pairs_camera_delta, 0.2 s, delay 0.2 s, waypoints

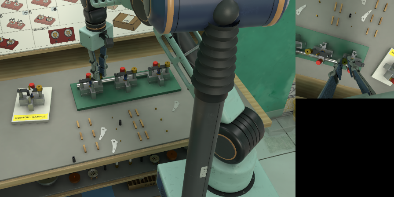R -166 -89 1413, -2 75 66, -65 49 -58, 19. Camera 979, 2 -75 -66

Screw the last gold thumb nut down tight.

position x=+0 y=-2 z=-1 rotation rx=+0.5 ry=-4.8 rz=-3.9 grip=-5
